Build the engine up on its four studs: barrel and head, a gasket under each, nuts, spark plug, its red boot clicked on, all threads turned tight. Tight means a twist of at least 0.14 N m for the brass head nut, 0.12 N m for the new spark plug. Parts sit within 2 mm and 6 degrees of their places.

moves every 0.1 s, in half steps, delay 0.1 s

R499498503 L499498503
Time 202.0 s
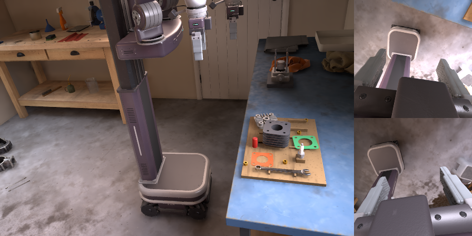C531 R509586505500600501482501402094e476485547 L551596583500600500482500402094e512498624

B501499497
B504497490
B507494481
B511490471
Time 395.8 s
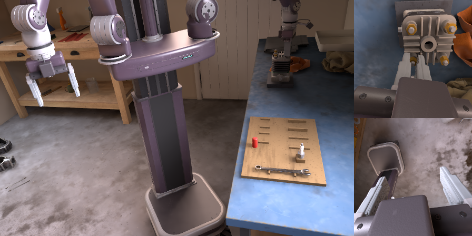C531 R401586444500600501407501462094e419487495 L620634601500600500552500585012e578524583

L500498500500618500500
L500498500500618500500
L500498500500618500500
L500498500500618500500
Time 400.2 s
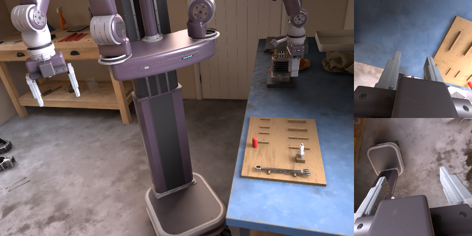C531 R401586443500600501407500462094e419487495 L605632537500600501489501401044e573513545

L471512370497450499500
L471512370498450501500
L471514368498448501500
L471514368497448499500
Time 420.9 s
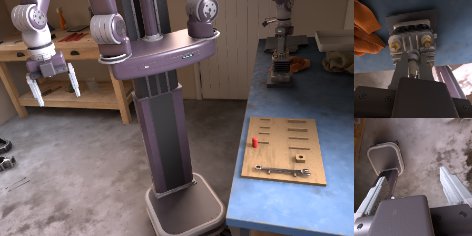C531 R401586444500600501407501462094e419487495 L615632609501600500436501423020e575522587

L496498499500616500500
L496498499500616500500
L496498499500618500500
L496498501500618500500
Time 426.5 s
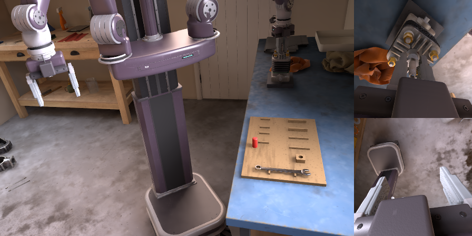C531 R401586444500600501407501462094e419487495 L615632609501600500400501497022e574522587

L497498499500620500500
L497498499500612500500
L497498499500572500500
L497498499500528500500
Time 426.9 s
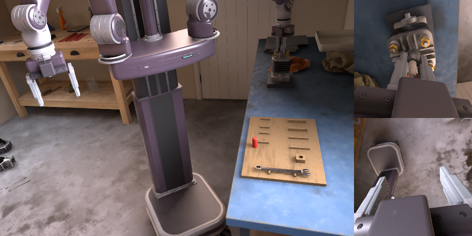C531 R401586444500600501407501462094e419487495 L615632609501600500429500570022e575522587

hold
hold
L497498499500452500510
L497498499500404500507
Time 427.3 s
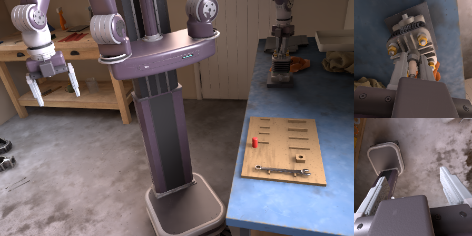C531 R401586444500600501407501462094e419487495 L615632609501600500430500572022e574522587

L497498499500384500500
L498498501500382500500
L500498500500382500500
Re500502500 L500498500500382500500e506496504
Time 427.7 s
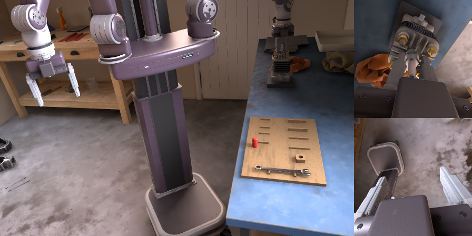C531 R401586444500600501407501462094e419487495 L615633609501600500400501496029e574522587

L499498498500384500500
L497500499500384500500
L498498501500382500500
L498496501500382500500
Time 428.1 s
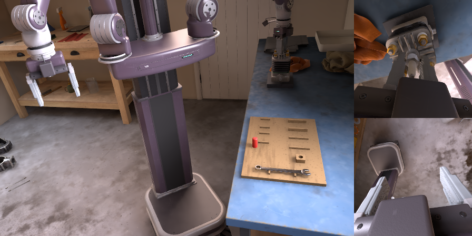C531 R401586444500600501407501462094e419487495 L615633609500600500437500422029e575522588

L499498498500382500500
L499498498500382500500
L499498498500382500500
L498498501500384500500
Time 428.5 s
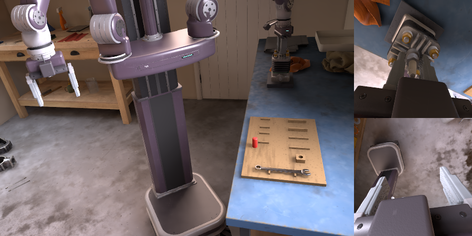C531 R401586444500600501407501462094e419487495 L615633609500600500518500402029e575522588

L497498499500384500500
L497498499500382500500
L499498498500382500500
L499498498500382500500
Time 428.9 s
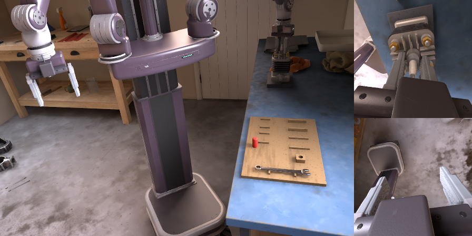C531 R401586444500600501407501462094e419487495 L615632609500600500586500449029e575522588

L497498499500382500500
L498498501499382498500
L498498501500384500500
L497498499500400500471
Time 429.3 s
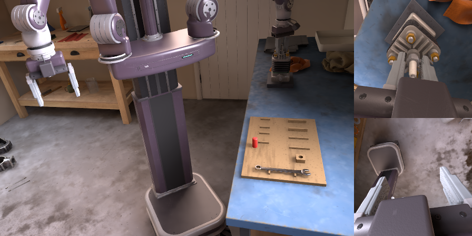C531 R401586444500600501407501462094e419487495 L615633610501600500595500532029e575522588

L499498498502478499500
L497498499500564500500
L497498499500608500500
L497498499500616500500
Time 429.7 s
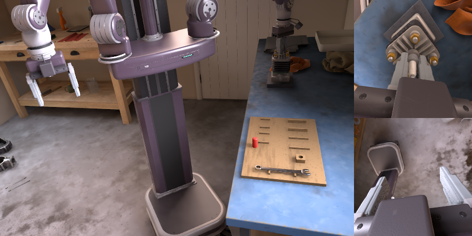C531 R401586444500600501407501462094e419487495 L615633610500600500595500530020e575522588

L497498497500618500500
L497498497499618498500
L497498497500618500500
L497498497500618500500
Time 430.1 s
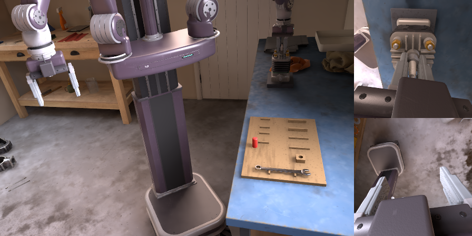C531 R401586444500600501407500462094e419487495 L615633610500600500585500448020e575522588

L497498497500618500500
L495498498500618500500
L496498499500618500500
L496498499500616500500
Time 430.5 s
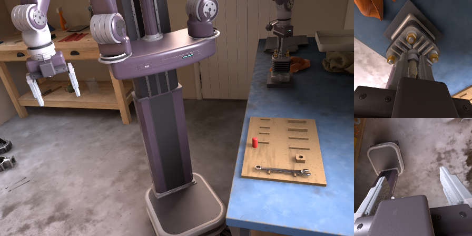C531 R401586444500600501407500462094e419487495 L615633609500600500516500401020e575522587

L496498499500616500500
L496498499500618500500
L496498499500618500500
L496498499500618500500
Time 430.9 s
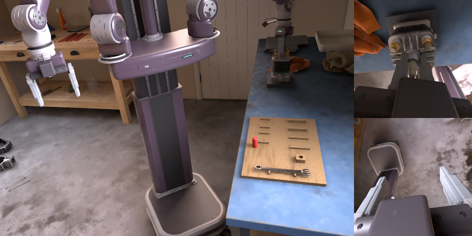C531 R401586444500600501407501462094e419487495 L615633609501600500436501423020e575522587

L496498499500618500500
L496498499500618500500
L496498501500616500500
L496498501500616500500
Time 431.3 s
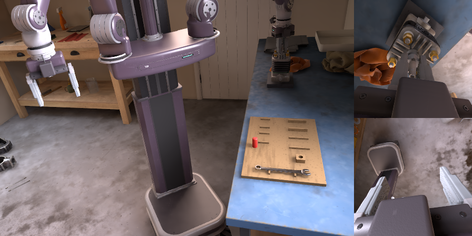C531 R401586444500600501407501462094e419487495 L615633609501600500400501498020e575522587

L498498501500618500500
L498498501500610500500
L498498501500570500500
L498498501500528500500
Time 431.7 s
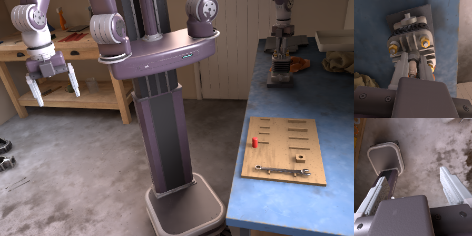C531 R401586444500600501407501462094e419487495 L615633609501600500429500570020e575522588

hold
hold
L498498501500452500510
L498498501500406500500
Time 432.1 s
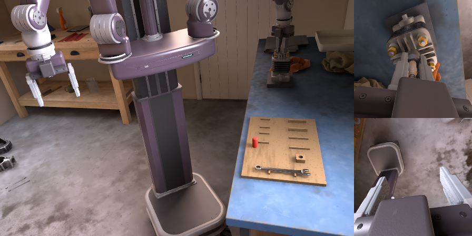C531 R401586444500600501407501462094e419487495 L615633609501600500431500572021e575522588

L498498501500386500500
L497498499500386500500
L499498498500386500500
L499498498501384502500
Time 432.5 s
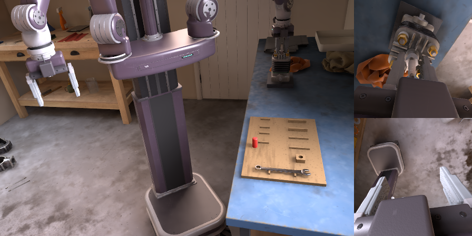C531 R401586444500600501407501462094e419487495 L615633610501600500400501499030e575522588

L499498498501384502500
L497500499500386500500
L497500499500386500500
L497498499500398500470
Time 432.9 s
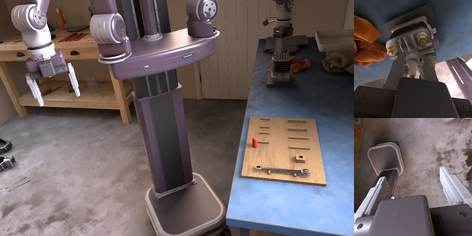C531 R401586444500600501407501462094e419487495 L615633609500600500434500425030e575522587

L497498499500464500500
L497498499500532500500
L497498499500542500500
hold
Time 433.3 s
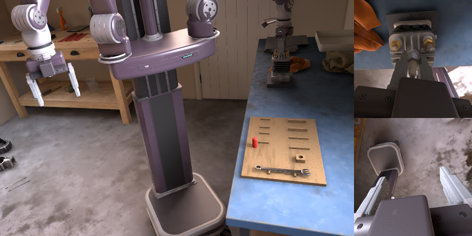C531 R401586444500600501407501462094e419487495 L615633609500600500446500416021e575523588

hold
hold
L497498499500540500500
L497498499500582500500
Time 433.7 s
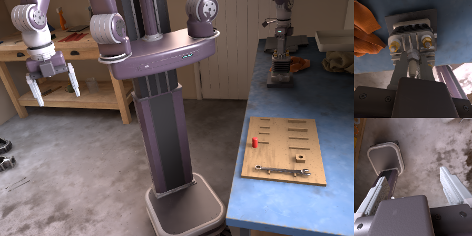C531 R401586444500600501407501462094e419487495 L615633609500600500441500419021e575523588

L497498499500600500500
L497498499500594500500
L497498499500562500500
hold
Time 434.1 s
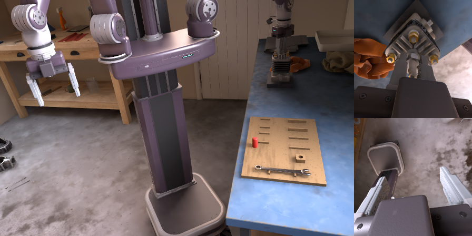C531 R401586444500600501407501462094e419487495 L615633610500600500404500471023e575523588

hold
hold
L497498497500502500510
L497498497500502500507
hold
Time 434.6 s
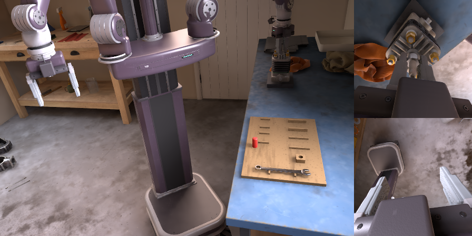C531 R401586444500600501407501462094e419487495 L615633610500600500403500476032e575523587

hold
L500480500
L500452500
L497422499
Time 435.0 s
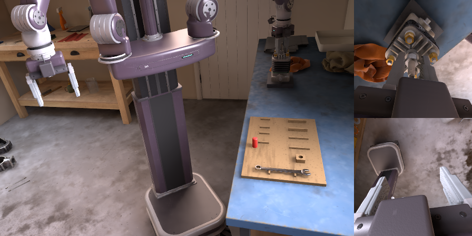C531 R401586444500600501407501462094e419487495 L615632609500600500403500477030e575522587

L497402497
L486414471500500500512
L467448429
L450480395
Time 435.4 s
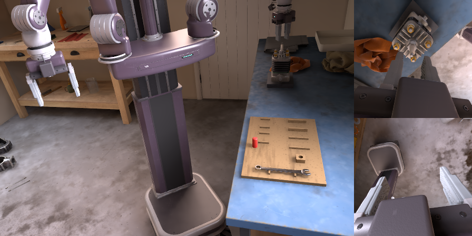C531 R401586444500600501407500462094e419487495 L614615607501600501403501477041e569510583

L445498379
L442510376
L442520376
L442528378
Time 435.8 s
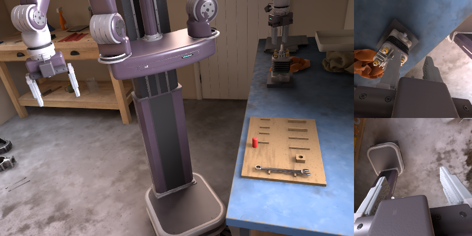C531 R401586444500600501407500462094e419487495 L603613584501600501403501477042e562501570

L445534379
L446536381
L444536382
L444538382
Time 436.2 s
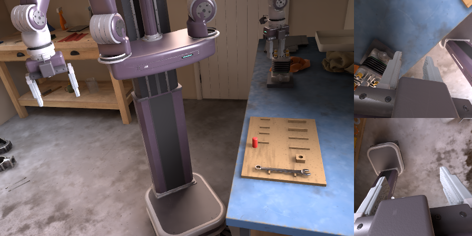C531 R401586444500600501407500462094e419487495 L591620559500600501403501477042e561500557

L444538382
L444538382
L444538382
L444538382
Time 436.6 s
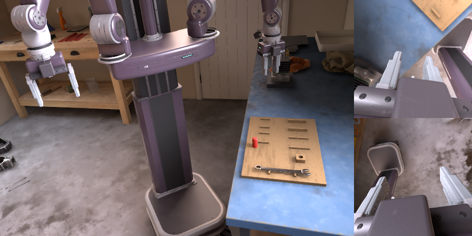C531 R401586443500600501407500462094e419487495 L579628535500600501403501477042e561504540

L444538382
L444538382
L444538382
L444538382
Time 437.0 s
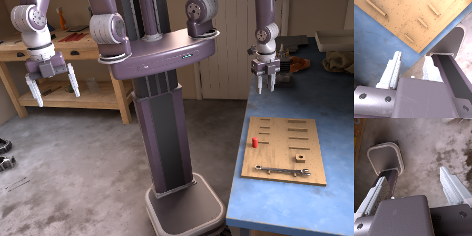C531 R401586443500600501407500462094e419487495 L568636510500600501403501477042e556511520

L444538382
L448544387
L452552398
L461558420
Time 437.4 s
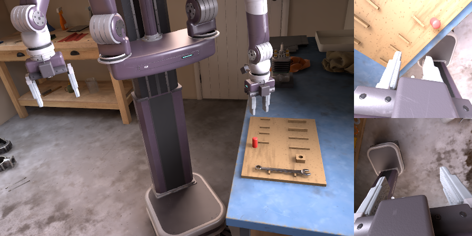C531 R401586443500600501407501462094e419487495 L556645486501600501403501477042e546520502

L472556444
L483542470
L493520487
hold
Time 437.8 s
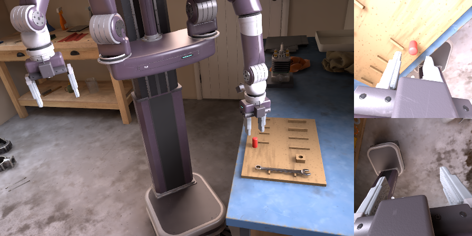C531 R401586443500600501407501462094e419487495 L550656473500600501403500477042e542532493

hold
hold
hold
L501500502
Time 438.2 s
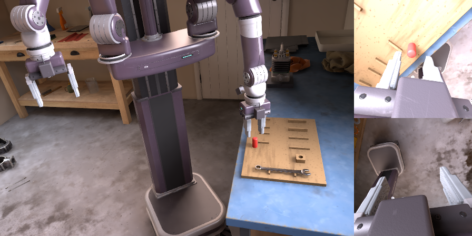C531 R401586443500600501407501462094e419487495 L550656473500600500403500477042e542533492

L501500504
hold
L501500504
hold
hold
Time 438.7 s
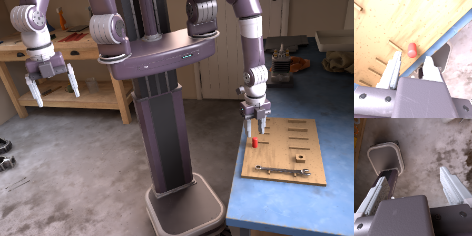C531 R401586443500600501407501462094e419487495 L550657473500600500403500477042e542533493

L503520501500502500490
L503540501
L503546501
L501538502
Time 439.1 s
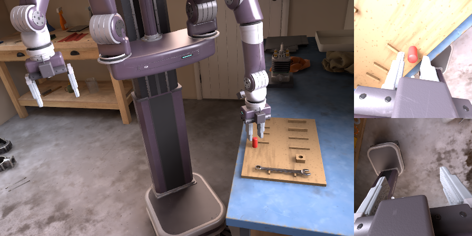C531 R401586443500600501407501462094e419487495 L550662473500600500403500477032e543537491

L501522502
hold
hold
L499498503500500500468
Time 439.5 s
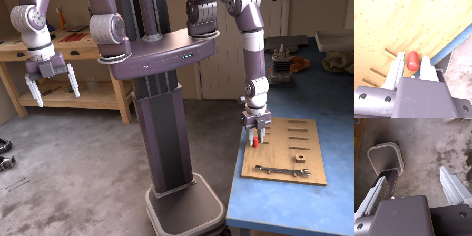C531 R401586443500600501407501462094e419487495 L551667473500600500403500477032e543542490

hold
hold
hold
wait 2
L501468502
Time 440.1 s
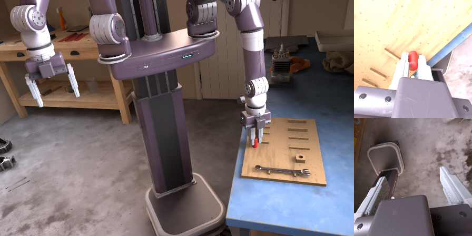C531 R401586443500600501407501462094e419487495 L551667473500600500403500477018e543542490

L502438506
L511414524
L520408550
L534422579
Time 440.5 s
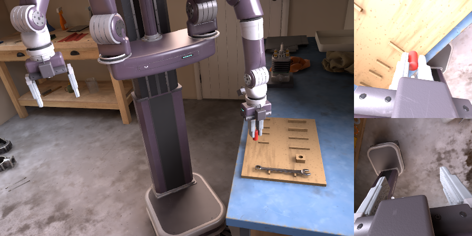C531 R401586443500600501407501462094e419487495 L552656474500600500403500478018e543532494

L544442601
L550454612
L551456614
L549456614
